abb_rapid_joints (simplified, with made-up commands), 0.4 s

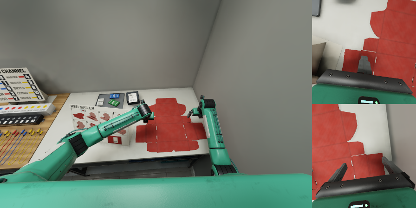R joints 16 10 1 88 10 -90 -3, 620 -327 125, 26 1 -97, 3 -100 0, 110. L joints 41 20 -68 88 27 -80 62, 601 56 126, 34 1 -94, 2 -100 0, 0. Torso joints 914. Base. Head -2 49. Camera 133 -3 851, 65 -2 -76, -3 -100 0
T_ROB_R: MoveAbsJ [16.5,9.5,1.1,88.5,10.0,-90.1,-3.2], v10, fine, tool0;
T_ROB_R: g_MoveTo 110.0;
T_ROB_L: MoveAbsJ [41.3,19.8,-68.0,88.4,27.5,-79.9,62.4], v10, fine, tool0;
T_ROB_L: g_MoveTo 0.0;
Set_torso [913.9];
Set_base [0.0,0.0,0.0];
Set_head [-1.6,49.3];

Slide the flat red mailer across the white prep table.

T_ROB_R: MoveAbsJ [17.3,9.6,0.9,82.2,9.6,-84.6,-3.7], v100, fine, tool0;
T_ROB_R: g_MoveTo 62.4;
T_ROB_L: MoveAbsJ [40.2,17.5,-69.1,75.9,26.8,-69.6,58.8], v200, fine, tool0;
Set_head [-1.4,49.3];
